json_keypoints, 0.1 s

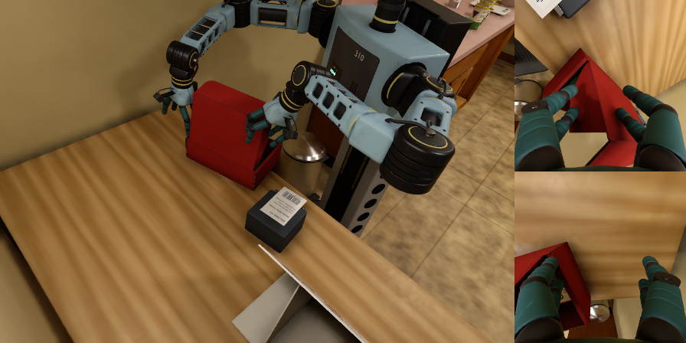R 541 -195 874, 5 -5 -100, 38 -92 6, 112, tips 19 -65 131, 19 66 131, -19 67 131, -19 -64 132. L 379 50 971, 32 -28 -90, 94 -4 34, 61, tips 19 38 131, 19 -38 131, -19 -40 131, -19 30 131. Base. Camera 714 689 1541, -34 -63 -70, -92 37 11
{"right": {"points": [534.9, -189.4, 993.4, 515.3, -134.6, 869.5, 565.8, -255.9, 877.8], "thumb": [18.6, -65.3, 131.1], "index": [18.6, 65.8, 131.2], "middle": [-18.6, 66.6, 131.3], "ring": [-18.6, -64.5, 131.5]}, "left": {"points": [341.0, 84.1, 1079.8, 417.2, 48.4, 985.2, 341.7, 51.6, 957.5], "thumb": [18.7, 38.3, 130.9], "index": [18.6, -38.5, 131.3], "middle": [-18.6, -39.9, 131.5], "ring": [-18.6, 30.5, 131.0]}, "base": [0.0, 0.0, 0.000]}

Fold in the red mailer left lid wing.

{"right": {"points": [539.3, -186.3, 998.4, 513.4, -137.6, 873.2, 573.1, -253.9, 884.4], "thumb": [17.8, -65.8, 130.4], "index": [18.6, 65.7, 131.4], "middle": [-18.6, 66.5, 131.4], "ring": [-18.6, -55.0, 134.5]}, "left": {"points": [344.0, 85.8, 1079.3, 419.7, 48.6, 985.0, 344.2, 51.5, 957.5], "thumb": [18.7, 38.1, 130.9], "index": [18.6, -38.2, 131.2], "middle": [-18.6, -35.0, 130.4], "ring": [-18.6, 33.5, 131.0]}}
